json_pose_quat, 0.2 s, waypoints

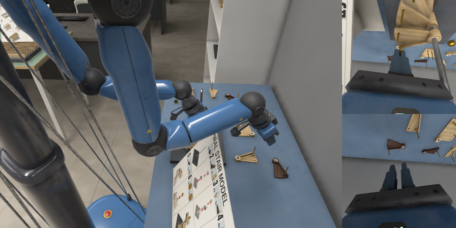R 455 -479 934, 43 -30 -85, 58 82 0, 16. L 411 -258 880, 20 -46 -87, 92 40 0, 3. Base. Camera -225 -547 1544, 62 46 -64, 59 -81 -2
{"right": {"position": [0.455, -0.479, 0.934], "rotation": [0.259, 0.290, 0.918, -0.081], "gripper": 0.016}, "left": {"position": [0.411, -0.258, 0.880], "rotation": [0.217, 0.530, 0.807, -0.142], "gripper": 0.003}, "base": [0.000, 0.000, 0.000]}

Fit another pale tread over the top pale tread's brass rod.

{"left": {"position": [0.411, -0.257, 0.865], "rotation": [0.217, 0.533, 0.805, -0.143], "gripper": 0.000}}
